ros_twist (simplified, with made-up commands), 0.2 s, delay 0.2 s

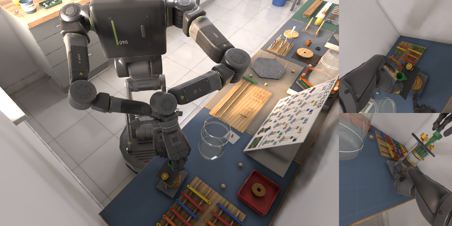R 438 106 10, 20 3 -98, 97 14 20, 0, tips 32 78 95, 28 110 121, 6 40 64, -10 37 59, -22 37 54. L 553 122 208, 0 0 -100, -95 -32 0, 39, tips 15 -18 125, 24 -72 125, 7 -72 125, -10 -40 66, -21 -39 59. Base. Camera 865 92 893, -61 4 -79, 9 100 -2

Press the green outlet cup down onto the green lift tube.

right_twist: {linear: {x: 0.000, y: 0.000, z: 0.000}, angular: {x: 0.00, y: 0.00, z: 0.00}}
right_gripper: {position: 0.000}
right_thumb: {thumb_x: 0.000, thumb_y: 0.000, thumb_z: 0.000}
right_index: {index_x: 0.004, index_y: 0.005, index_z: 0.001}
right_middle: {middle_x: 0.000, middle_y: 0.000, middle_z: 0.000}
right_ring: {ring_x: 0.000, ring_y: 0.000, ring_z: 0.000}
right_little: {little_x: 0.000, little_y: 0.000, little_z: 0.000}
left_twist: {linear: {x: -0.003, y: -0.002, z: -0.010}, angular: {x: 0.00, y: 0.00, z: 0.00}}
left_gripper: {position: 0.035}
left_thumb: {thumb_x: 0.000, thumb_y: 0.000, thumb_z: 0.000}
left_index: {index_x: 0.000, index_y: 0.000, index_z: 0.000}
left_middle: {middle_x: 0.000, middle_y: 0.000, middle_z: 0.000}
left_ring: {ring_x: 0.000, ring_y: 0.000, ring_z: 0.000}
left_little: {little_x: 0.000, little_y: 0.000, little_z: 0.000}
cmd_vel: {linear: {x: 0.000, y: 0.000}, angular: {z: 0.00}}
